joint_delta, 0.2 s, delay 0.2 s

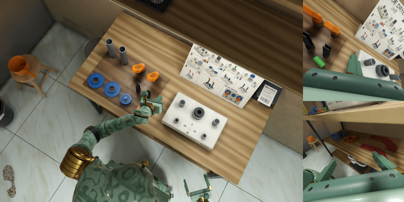R joints -25 21 4 84 132 -53 72, 287 -258 702, 68 63 -37, 70 -71 5, 110. L joints 27 19 -36 117 29 -96 -91, 536 130 955, 77 -7 -63, 17 -93 31, 0. Torso joints 354. Base. Camera 144 -47 2266, 26 15 -95, 51 -86 0

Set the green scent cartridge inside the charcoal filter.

R500500500501500500500500 L502460528469515423787500 B500500500
